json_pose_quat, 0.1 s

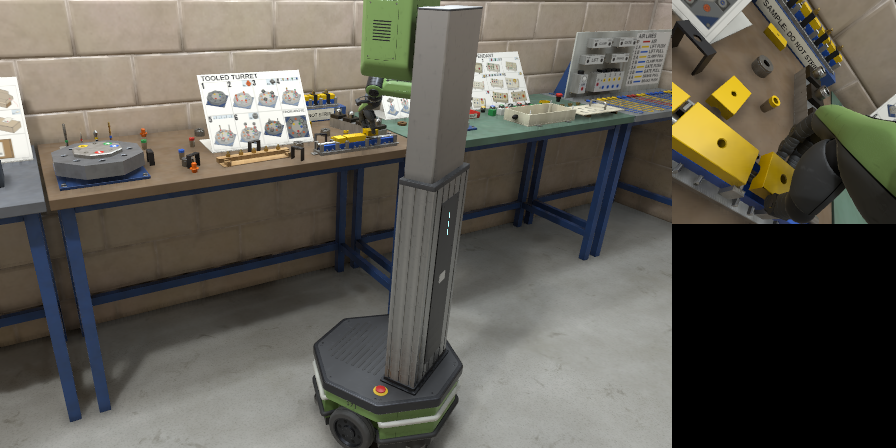R 345 -406 931, -16 -24 -96, 84 -54 -1, 34, tips 15 20 124, 24 69 125, 6 71 126, -10 43 56. Base. Camera -700 1451 1472, 49 -77 -41, -83 -55 3
{"arm": {"position": [0.345, -0.406, 0.931], "rotation": [0.066, 0.869, 0.474, -0.127], "gripper": 0.034, "thumb": [0.015, 0.020, 0.124], "index": [0.024, 0.069, 0.125], "middle": [0.006, 0.071, 0.126], "ring": [-0.010, 0.043, 0.056]}, "base": [0.000, 0.000, 0.000]}

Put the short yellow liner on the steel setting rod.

{"arm": {"position": [0.346, -0.406, 0.930], "rotation": [0.066, 0.868, 0.475, -0.127], "gripper": 0.020, "thumb": [0.017, 0.049, 0.115], "index": [0.022, 0.056, 0.121], "middle": [0.005, 0.055, 0.120]}}
